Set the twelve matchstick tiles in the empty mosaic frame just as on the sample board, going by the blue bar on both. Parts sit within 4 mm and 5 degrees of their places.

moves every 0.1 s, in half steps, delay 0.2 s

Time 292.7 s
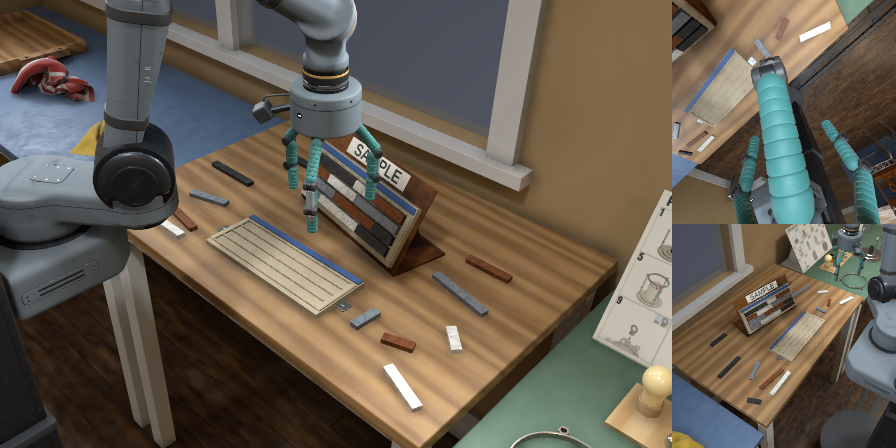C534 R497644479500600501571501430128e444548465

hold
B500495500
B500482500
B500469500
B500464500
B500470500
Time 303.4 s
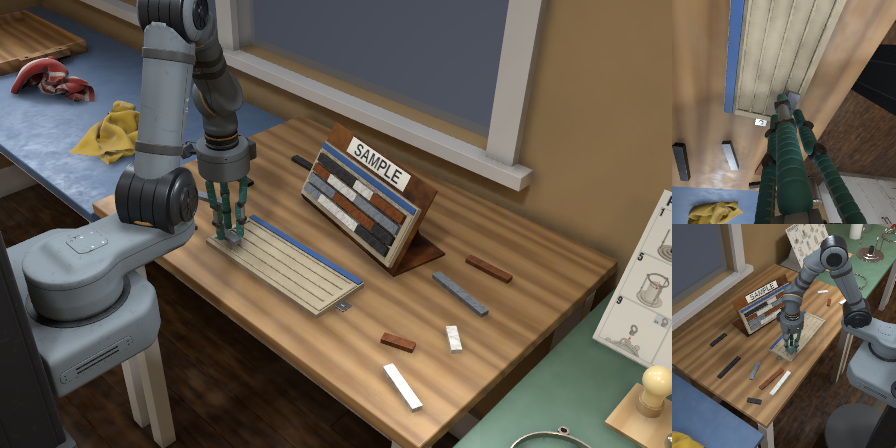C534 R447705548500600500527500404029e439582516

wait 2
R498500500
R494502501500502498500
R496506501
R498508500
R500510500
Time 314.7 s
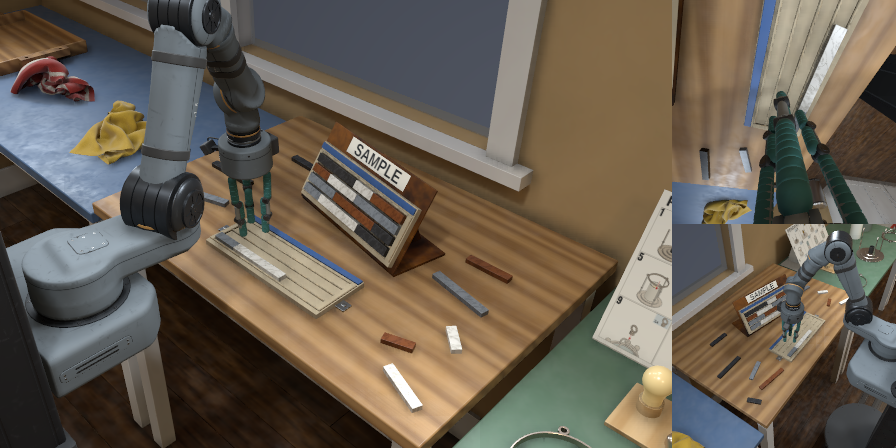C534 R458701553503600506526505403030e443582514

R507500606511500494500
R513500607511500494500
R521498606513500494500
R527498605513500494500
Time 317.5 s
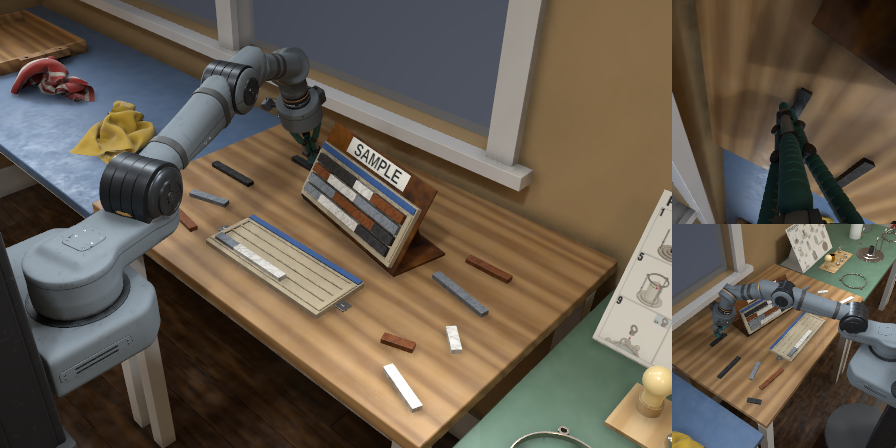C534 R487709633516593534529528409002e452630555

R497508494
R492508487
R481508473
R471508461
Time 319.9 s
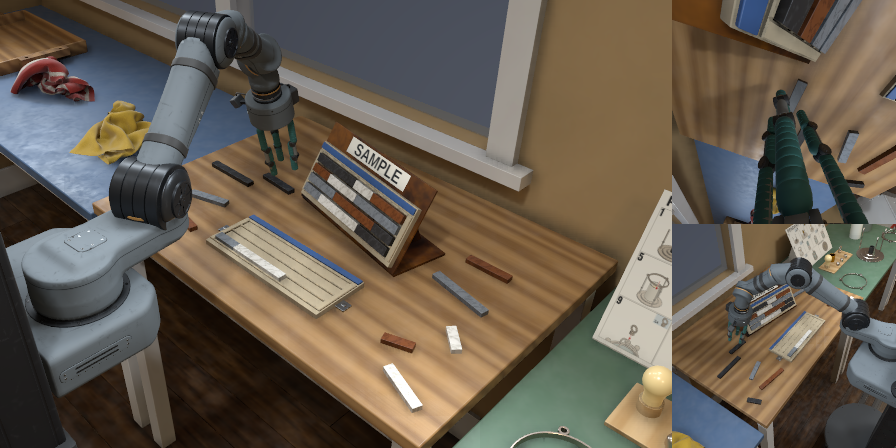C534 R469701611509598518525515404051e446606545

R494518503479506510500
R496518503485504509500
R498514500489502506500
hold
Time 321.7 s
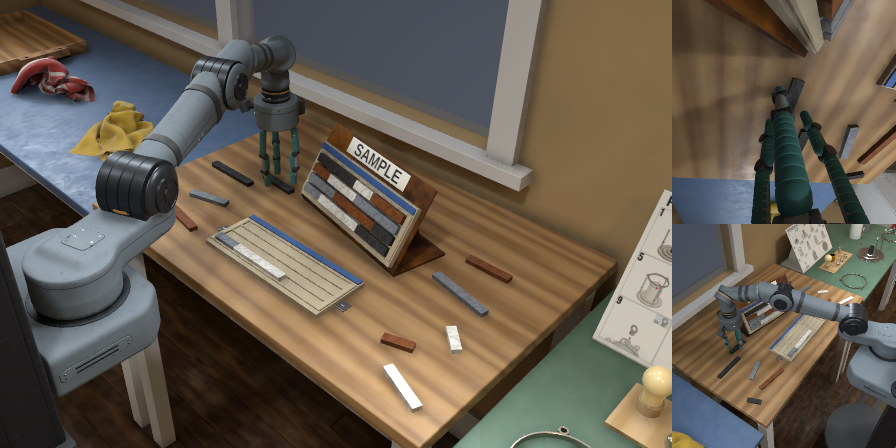C534 R467711612500600499521500402054e447630557

hold
R500498500500500500465
hold
hold
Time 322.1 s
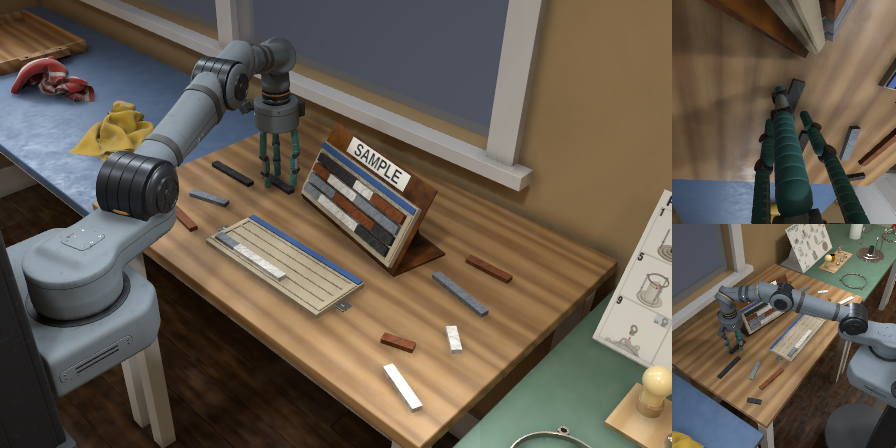C534 R467711612500600500521500402054e447629557

hold
hold
hold
hold
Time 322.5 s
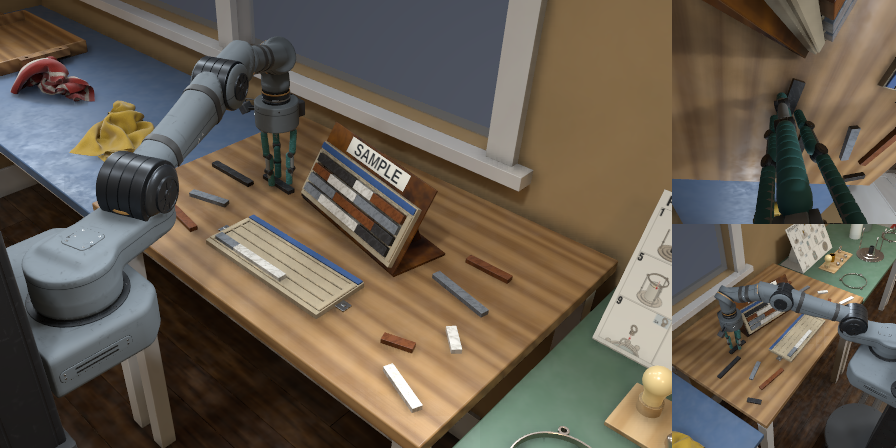C534 R467711612500600500521500402030e447629557

hold
hold
hold
R500484500
R500468498
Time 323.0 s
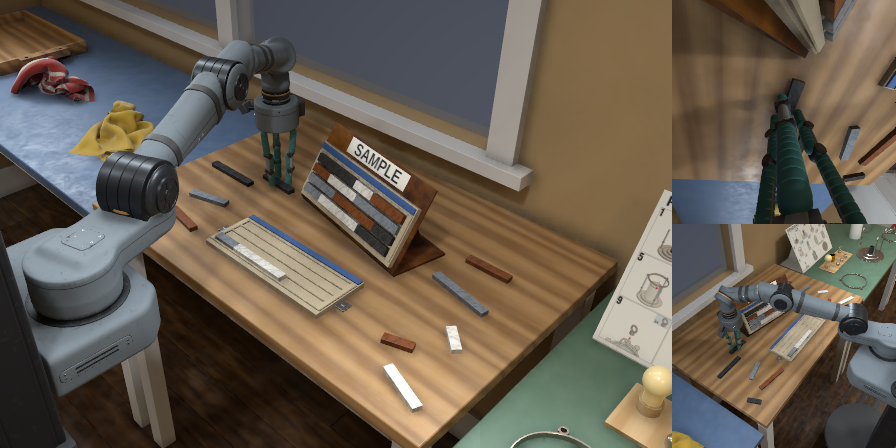C534 R467711612500600500521500402029e447629557

R501458482
R499456462500500500500
R499466441
R500484423500498500500
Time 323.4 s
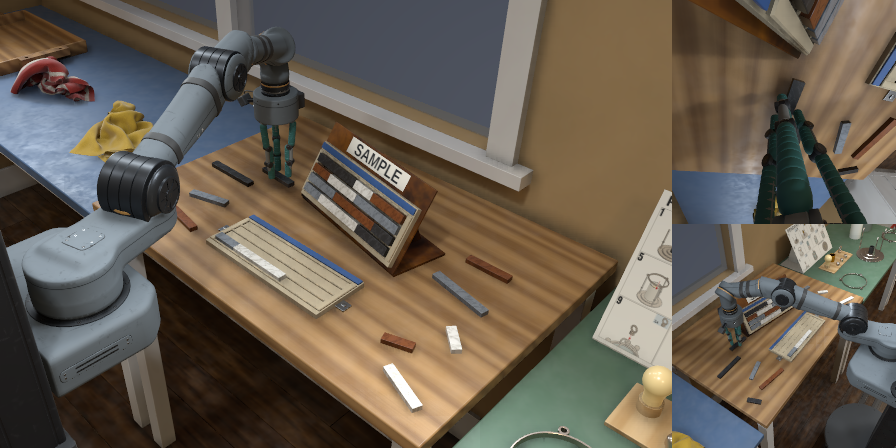C534 R467704609500600500521500402029e447624556

R501496406
R503500396498498502500
R505500393496498503500
R507500395
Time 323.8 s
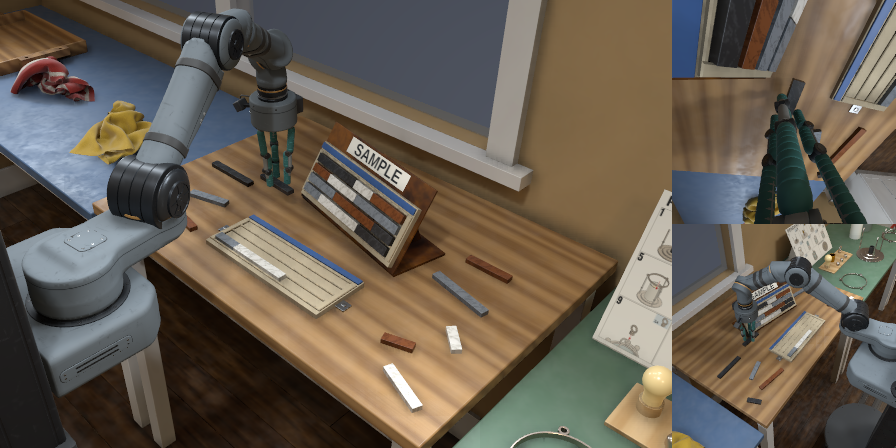C534 R468701589501600502522501402029e448600539

R510500397496498503500
R512500396
R514500396
R516500398496498501500
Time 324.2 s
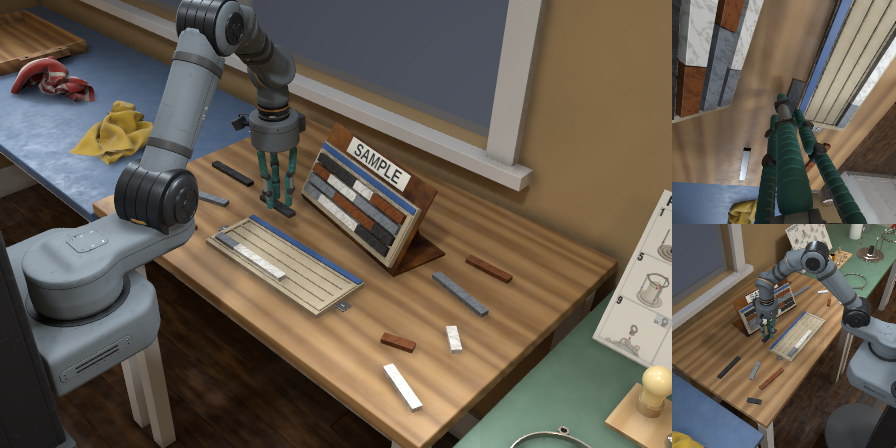C534 R470701569500600501523501403029e450591528

R518500399
R523500400498498502500
R525500400498498502500
R525500400
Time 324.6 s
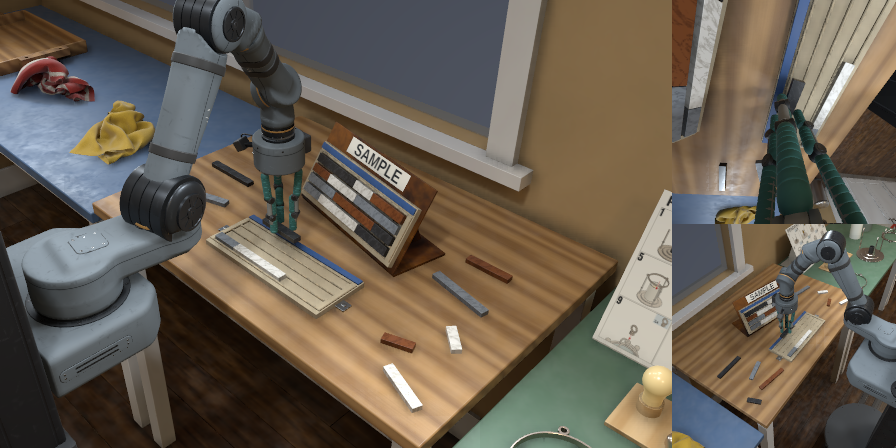C534 R475701546500600500524500403029e453584513

R525502402498498500500
R528504406
R529510413
R525516426498498500500
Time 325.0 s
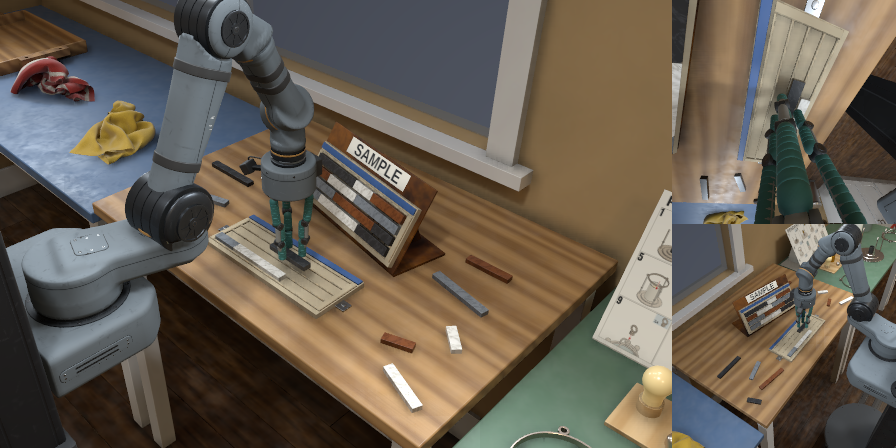C534 R482701522500600501526501403029e458580495

R519514448
R512510467
R505506483
hold
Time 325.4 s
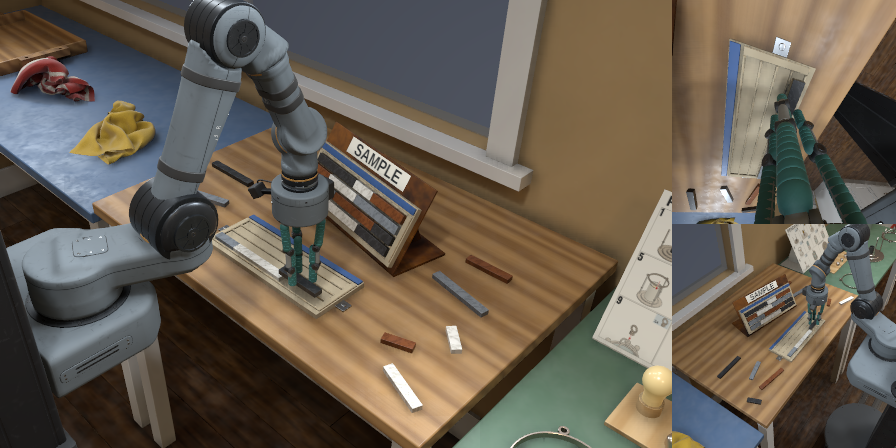C534 R486704509500600500527500404029e462580489

hold
hold
hold
hold
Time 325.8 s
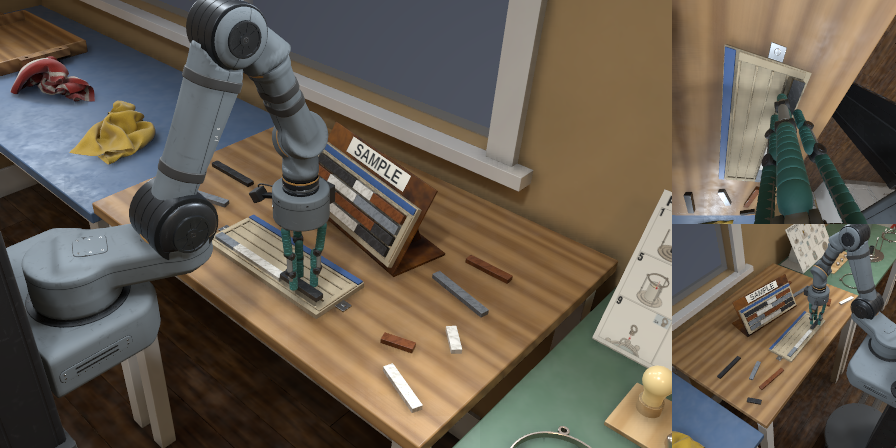C534 R486705509500600500527500404029e462580489

hold
R501504504
R499510506
R499512504
R500510502
R500508500
R500508500
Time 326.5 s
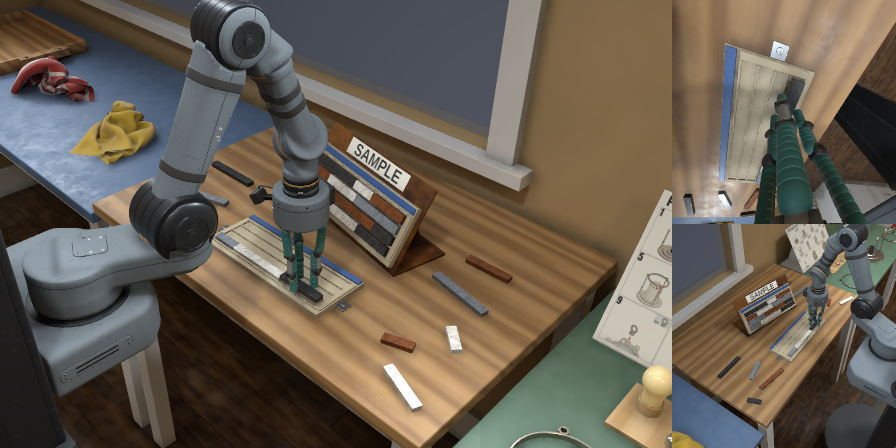C534 R486706510500600500527500404029e464581491

hold
hold
hold
R500500500500500500510
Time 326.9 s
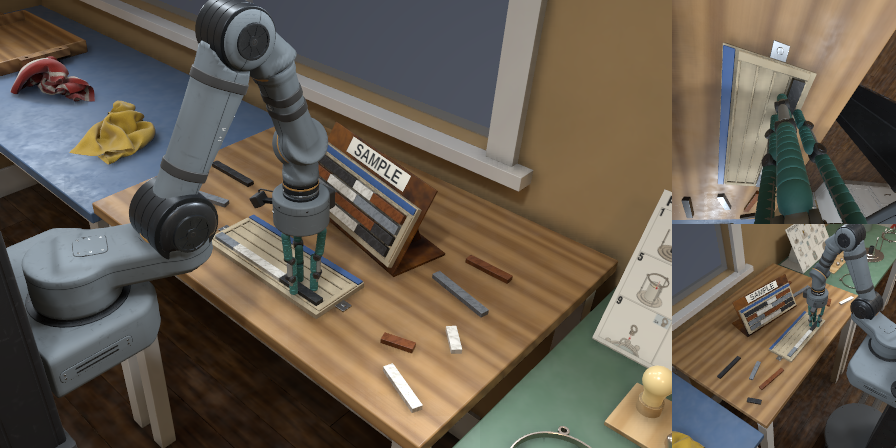C534 R486708510500600500527500404029e465582492

hold
hold
hold
hold
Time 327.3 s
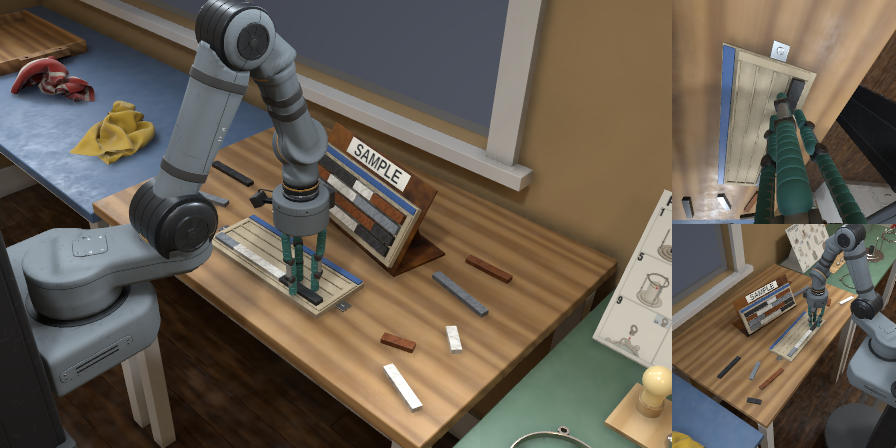C534 R486708510500600500527500404039e465582492

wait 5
R500484500500500500506
R498470502500500500515
R490468512
R481472528500498500500
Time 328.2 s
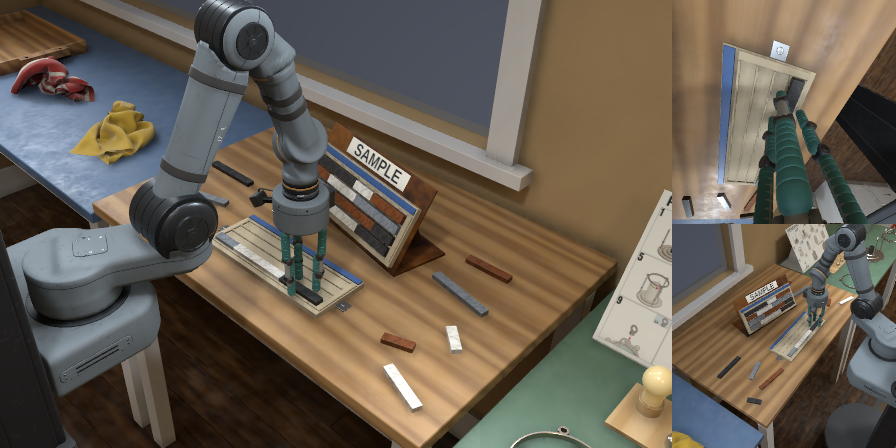C534 R486706510500600500527500404042e462580490

R470484548500494500500
R458496562500492500500
R452502574500492500500
R448500581500492500500
